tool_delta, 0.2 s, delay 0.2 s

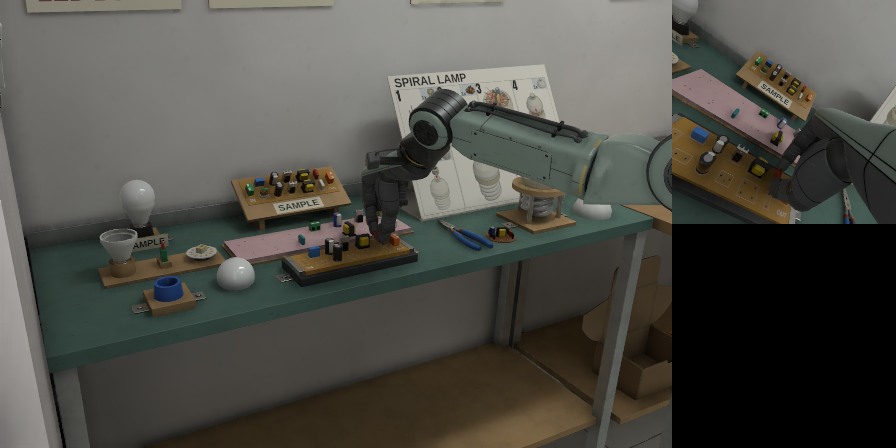R 78 424 1040, -4 100 6, -37 -7 93, 5, tips 20 39 149, 22 72 150, 8 54 76, -13 51 67. Base. Camera 472, 0 37 93, 100 -1 0

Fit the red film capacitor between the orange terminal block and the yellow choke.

R500500504500500500495t501511497i501491497m500500500r500500500 B500500500
